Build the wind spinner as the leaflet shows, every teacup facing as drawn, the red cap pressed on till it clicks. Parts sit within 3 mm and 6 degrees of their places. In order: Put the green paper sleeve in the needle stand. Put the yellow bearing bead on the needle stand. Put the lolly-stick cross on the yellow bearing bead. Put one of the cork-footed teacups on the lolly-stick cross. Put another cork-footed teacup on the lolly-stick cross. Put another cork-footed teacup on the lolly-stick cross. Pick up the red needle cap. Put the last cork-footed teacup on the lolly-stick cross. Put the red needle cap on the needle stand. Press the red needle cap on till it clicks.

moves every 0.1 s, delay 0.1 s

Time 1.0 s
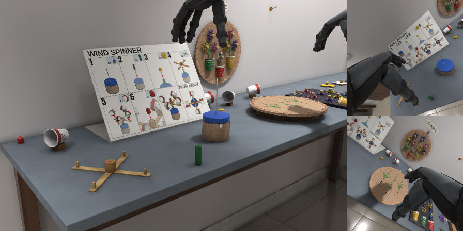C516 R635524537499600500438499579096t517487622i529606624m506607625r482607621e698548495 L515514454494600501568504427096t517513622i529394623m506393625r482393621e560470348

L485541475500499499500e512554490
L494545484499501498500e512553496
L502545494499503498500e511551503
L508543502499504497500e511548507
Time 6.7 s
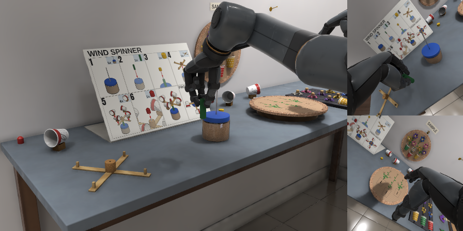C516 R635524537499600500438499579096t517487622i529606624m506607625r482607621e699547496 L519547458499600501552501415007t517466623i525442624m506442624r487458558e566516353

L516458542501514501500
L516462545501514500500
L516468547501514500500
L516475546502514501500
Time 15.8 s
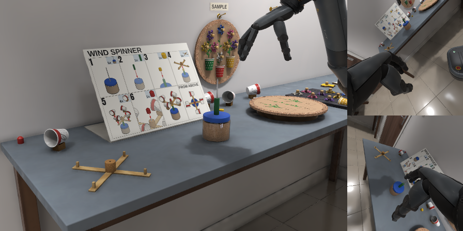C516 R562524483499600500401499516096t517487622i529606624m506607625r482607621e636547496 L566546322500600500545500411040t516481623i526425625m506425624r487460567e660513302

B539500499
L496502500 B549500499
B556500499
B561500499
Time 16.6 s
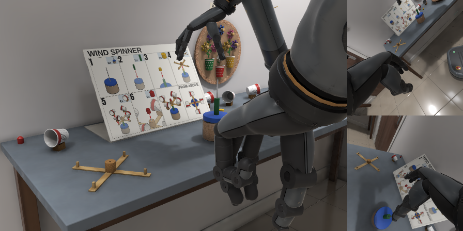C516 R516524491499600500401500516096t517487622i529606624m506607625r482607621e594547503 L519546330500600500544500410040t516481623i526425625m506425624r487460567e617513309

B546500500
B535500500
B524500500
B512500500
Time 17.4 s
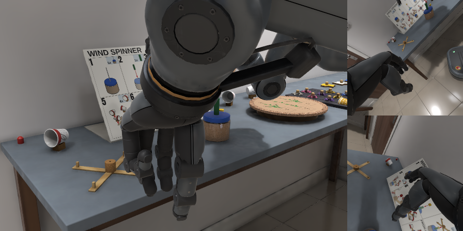C516 R498524496499600500402499519096t517487622i529606623m506607625r482607621e572547507 L498546335500600500542500409040t516481623i526425625m506425624r487460567e592513313

L498500502499501500500 B500500453
R500501502 L498500502 B500500445
B500500438
B500500432
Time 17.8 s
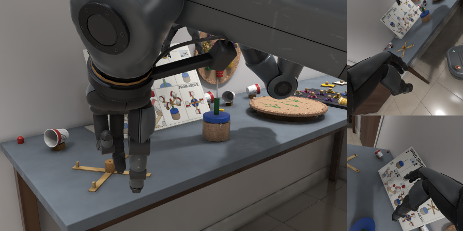C516 R509524511499600500406499533096t517487622i529606623m506607625r482607621e583547511 L484546352500600500528500404040t516481623i526425625m506425624r487460567e577513315

B500500427
L500500501 B500500424
R500500501 L500500501 B500500422
B500500421
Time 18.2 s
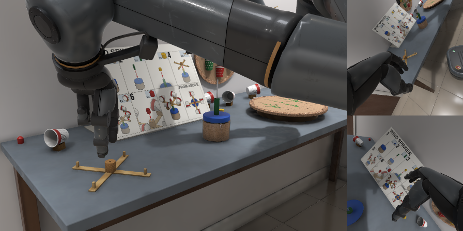C516 R527524527499600500414499550096t517487622i529606623m506607625r482607621e601547512 L472546376500600500509500400040t516481623i526425625m506425624r487460567e553513322

B500500422
B500500426
B500500431
B500500437
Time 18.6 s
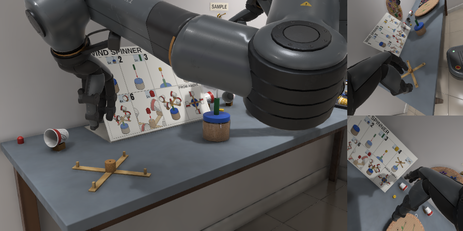C516 R555524543499600500430499571096t517487622i529606623m506607625r482607621e621547510 L463546411500600499483499402040t516481623i526425625m506425624r487460567e529513336

B500500445
L500500499 B500500454
B500500465
R499500499 B500500475
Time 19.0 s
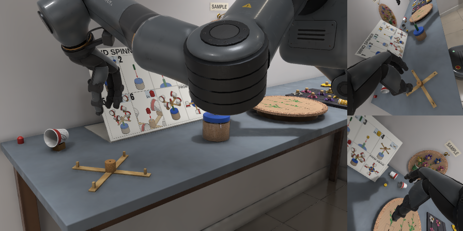C516 R574524548499600500442499581096t517487622i529606623m506607625r482607621e635547505 L462546433500600499467499406040t516481623i526425625m506425624r487460567e515513350

L500500499 B500500486
R498500499 L500500498
hold
hold
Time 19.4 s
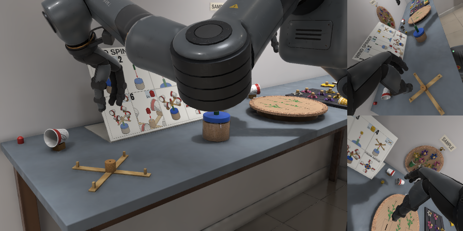C516 R578524549499600500445499584096t517487622i529606623m506607625r482607621e639547503 L463546438500600499464499407040t516481623i526425625m506425624r487460567e511513354

hold
hold
hold
R495501501500499500500
R480504504502497501500e503495511
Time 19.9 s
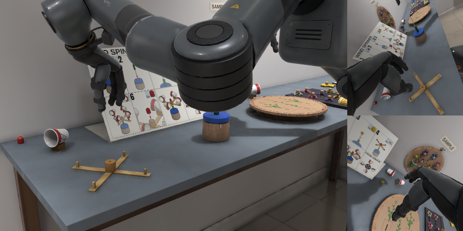C516 R578524549499600500445499583096t517487622i529606623m506607625r482607621e638547503 L463546437500600500464500407040t516481623i526425625m506425624r487460567e511513354

R461510507503494501500e508489523
R446520510503492501500e511481532
R441533513502493501500e513475537
R449545516500495500500e515470539
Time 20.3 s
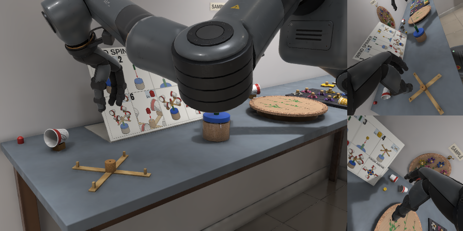C516 R566527551499600503440497580096t517487622i529606623m506607625r482607621e641543512 L463546437500600500464500407040t516481623i526425625m506425624r487460567e511513354

R464551521498498500500e517468536
R481550525497502500500e516468530
R495540525498504500500e514474521
R501525519499503501500e510483512
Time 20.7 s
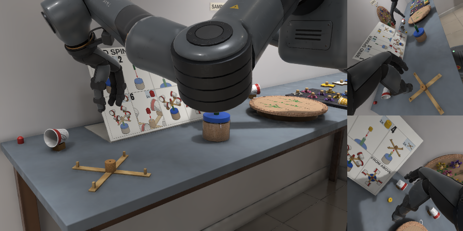C516 R545549560501600501436499577096t517487622i529606623m506607625r482607621e646529528 L463546437500600500464500407040t516481623i526425625m506425624r487460567e511513354

R502511509e506492505
R501503502
hold
R500500500
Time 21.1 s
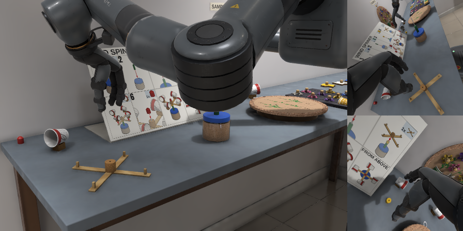C516 R546556565500600500438500578096t517487622i529606623m506607625r482607621e649524531 L463546437500600500464500407040t516481623i526425625m506425624r487460567e511513354

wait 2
Rr501485501
Rr504457493
Rr505438466
Rr503452449
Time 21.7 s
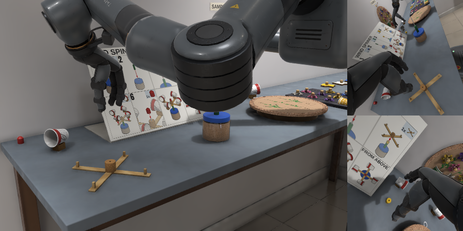C516 R546556565500600500438500578096t517487622i529606623m506607625r484588622e649525531 L463546437500600500464500407040t516481623i526425625m506425624r487460567e511513354

Rr501477458
Rr500496480
Rr500499493
Rr500501495 L500501500
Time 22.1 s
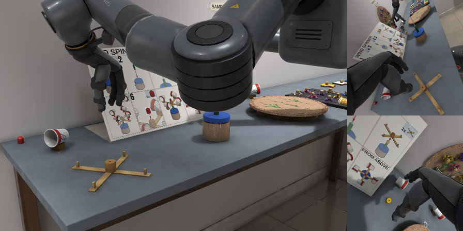C516 R546556565500600500438500578096t517487622i529606623m506607625r487540571e649525531 L463546437500600500464500407040t516481623i526425625m506425624r487460567e511513354

R500506500499496500500r500501497 L499509499
R500514499499490500500t500502501i500499501m500498500 L498521499
R501526499500486500500t500507502i499493501m500493500 L498536499
R501537499500485500500t500511502i499489501m500488500 L498548499
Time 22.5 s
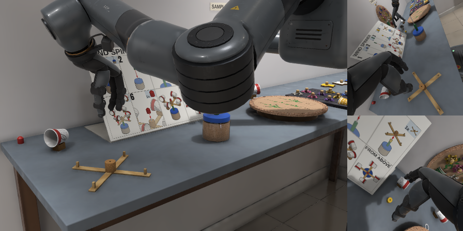C516 R546559565500600500432500574096t517487622i529606624m506607625r487540567e650524531 L462550437500600500464500407040t516481623i526425625m506425624r487460567e512514354

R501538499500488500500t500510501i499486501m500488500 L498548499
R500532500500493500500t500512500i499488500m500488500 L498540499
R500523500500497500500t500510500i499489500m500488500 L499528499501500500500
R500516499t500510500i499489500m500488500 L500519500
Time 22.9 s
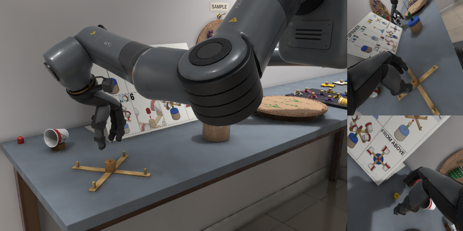C516 R546574565501600500421500561074t517500624i528590625m506593625r487540567e653526529 L461570437500600499464499407040t516481623i526425625m506425624r487460567e514518356

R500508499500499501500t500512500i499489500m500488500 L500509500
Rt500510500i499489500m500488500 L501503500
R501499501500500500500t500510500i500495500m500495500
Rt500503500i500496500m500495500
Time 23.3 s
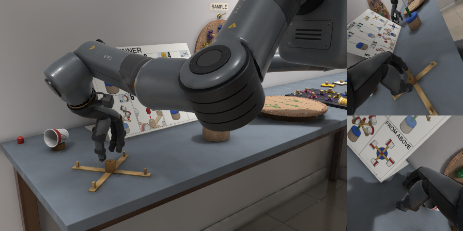C516 R546578565500600500420500559047t517514624i526576625m506577625r487540567e653528527 L461575437500600500464500407040t516481623i526425625m506425624r487460567e515520357

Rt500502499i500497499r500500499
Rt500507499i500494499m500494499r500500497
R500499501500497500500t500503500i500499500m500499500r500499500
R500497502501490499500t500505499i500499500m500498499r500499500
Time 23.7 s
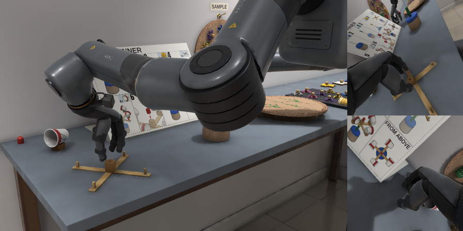C516 R546578565500600500420500560036t517519623i526571624m506572624r487541566e653528528 L462575437500600500464500407040t516481623i526425625m506425624r487460567e515520357

R500496504501482498500t500499500i500503500m500502500r500500502
R500497506502473498500i500502500
R500497508503468498500
R501497508503466498500
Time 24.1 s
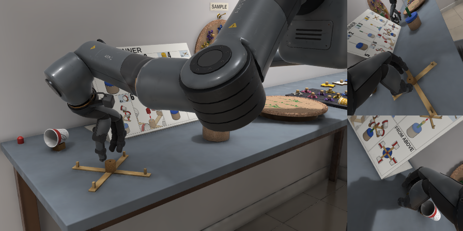C516 R546577566502600502409501542033t517522623i526572624m506571624r487540567e653521532 L462575437500600500464500407040t516481623i526425625m506425624r487460567e515520357

R501498508503466499500
R501498508503466499500
R501499507503466499500
R501499507503465500500
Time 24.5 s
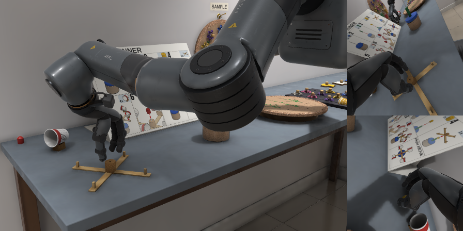C516 R546576570502600509401503486035t517521623i526572624m506572624r487540567e650511539 L462575437500600500464500407040t516481623i526425625m506425624r487460567e515520357

R501500507503465500500
R501500507504465501500
R501500507504465502500
R501501507503466502500
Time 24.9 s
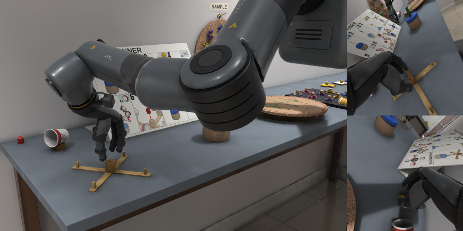C516 R546576573495599514422505438035t517521623i526572624m506572624r487540567e641509542 L462575437500600500464500407040t516481623i526425625m506425624r487460567e515520357

R501501507503469501500
R501502506503474501500
R501502505502480501500
R501503503501487501500
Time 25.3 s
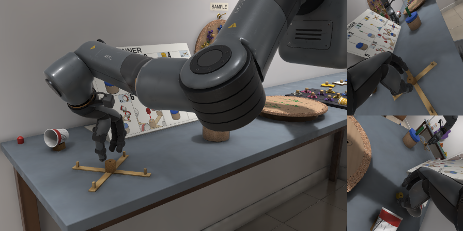C516 R546577576485598514457507410035t517521623i526572624m506572624r487540567e629508543 L462575437500600500464500407040t516481623i526425625m506425624r487460567e515520357

R500502502500492501500
R500501501
hold
hold
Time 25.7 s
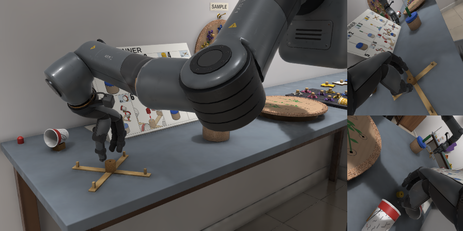C516 R546578577482598512470506405035t517521623i526572624m506572624r487540567e624508542 L462575437500600500464500407040t516481623i526425625m506425624r487460567e515520357

hold
R498507500501500499500
R496513500502500499500t500502500i500498500m500498500
R496512500t500504500i500496500m500496500
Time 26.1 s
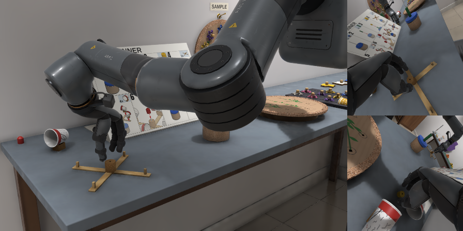C516 R546580577483598513470508405035t517521623i526572624m506572624r487540567e624508542 L462575437500600500464500407040t516481623i526425625m506425624r487460567e515520357

R498509500501500500500
R499505500t500504500i500496500m500496500
Rt500503500i500496500m500496500
Rt500503500i500496500m500496500
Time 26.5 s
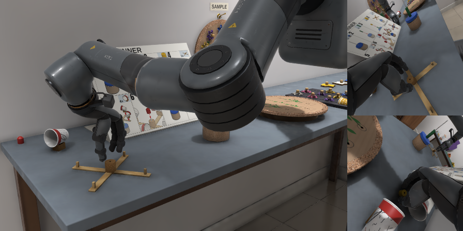C516 R545583577483597514470509405026t517526623i525568624m506568624r487540567e621509541 L462575437500600500464500407040t516481623i526425625m506425624r487460567e515520357

Rt500503500i500496500m500496500
Rt500503500i500496500m500496500
Rt500503500i500497500
Rt500503500i500498500m500498500
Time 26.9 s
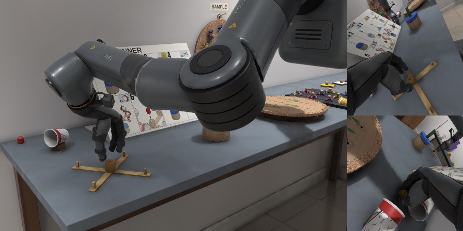C516 R545583577483597515470509405017t517529623i525563624m506563624r487540567e621509541 L462575437500600500464500407040t516481623i526425625m506425624r487460567e515520357

Rt499500500i500501500m500501500
Rt500503499i500498499m500499499r500500498
Rt500505498i500497499m500498499r500500497
Rt501505499
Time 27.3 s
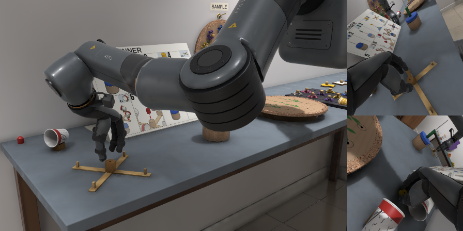C516 R545583577483597515470509405015t517530623i525562624m506562624r487540566e621509541 L462575437500600500464500407040t516481623i526425625m506425624r487460567e515520357

Rr500500497
Rr500500497
Rt500504499m500498500r500500497
R500497500r500500497
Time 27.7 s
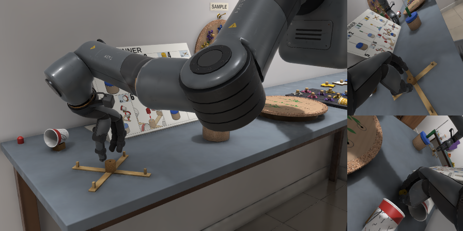C516 R545583577483597515470509405014t517531623i525562624m506561624r487540563e621509541 L462575437500600500464500407040t516481623i526425625m506425624r487460567e515520357

R500484499i500497500r500500497
R499469496e514487508
R498456485500498500500e520483510
R496448471499495500500i500496499m500497499r500501499
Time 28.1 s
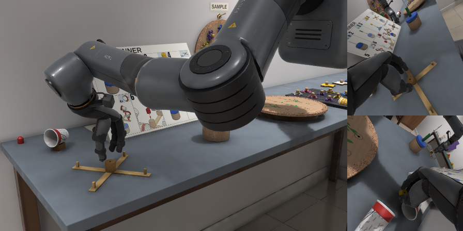C516 R544576577483597515470509405013t517531623i525562625m506561624r487540559e625507543 L462575437500600500464500407040t516481623i526425625m506425624r487460567e515520357

R494448460498494500500
R493453453498493500500
R492458448498491500500
R491462446498491499500e501490503
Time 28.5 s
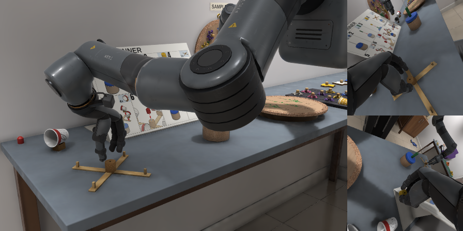C516 R542554560482598512478508403013t517531623i525561625m506560624r487541558e633501546 L462575437500600500464500407040t516481623i526425625m506425624r487460567e515520357

R491465442498491499500e496490503
R491469440498491500500e492493502
R490472438498490500500e486495501
R490476438498490499500e480496500
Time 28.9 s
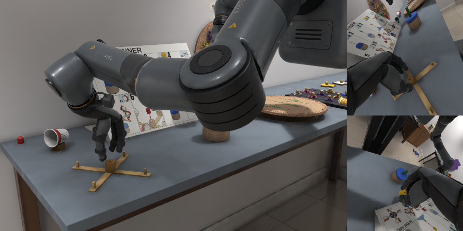C516 R538537532481598508494507400013t517531623i525561625m506560624r487541558e633497547 L462575437500600500464500407040t516481623i526425625m506425624r487460567e515520357

R490481439498490499500
R491486440498490500500
R492494448498491500500
R494503460499494500500
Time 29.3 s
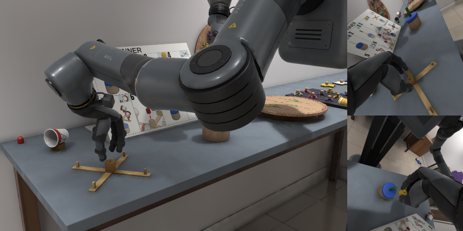C516 R534530505481598503509505401013t517531623i525561625m506560624r487541558e623496546 L462575437500600500464500407040t516481623i526425625m506425624r487460567e515520357

R497510476499496500500 L500500500
R499512489
R500508496
R500503499
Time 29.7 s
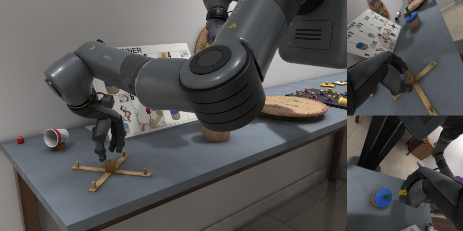C516 R533533496481598501514504401013t517531623i525561625m506560624r487541558e617499544 L461575436500600500464500407040t516481623i526425625m506425624r487460567e515520357

hold
hold
R500503499499500499500
R500506499498500498500
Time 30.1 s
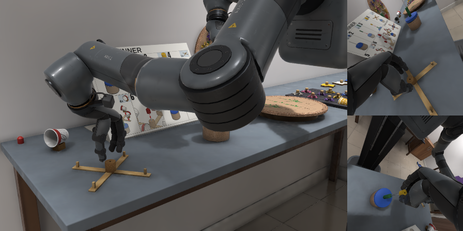C516 R533534495481598501514504401013t517531623i525561625m506560624r487541558e617499544 L461575437500600500464500407040t516481623i526425625m506425624r487460567e515520357

R500507500498500498500
R500507500
R500507499
R500506500
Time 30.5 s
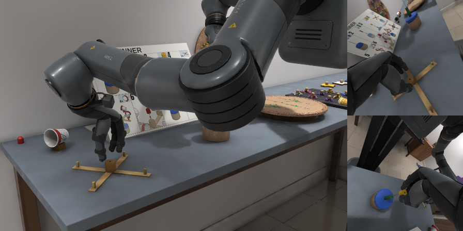C516 R532537495483599499514501401013t517531623i525561625m506560624r487541558e617501544 L461575437500600500464500407040t516481623i526425625m506425624r487460567e515520357

R500503500
hold
hold
R500510500
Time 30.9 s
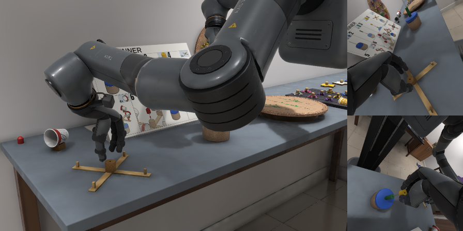C516 R532538495483599499514501401013t517531623i525561625m506560624r487541558e617501543 L462575437500600500464500407040t516481623i526425625m506425624r487460567e515520357

R500520500
R500525500e502507498
R500524500
R500519500
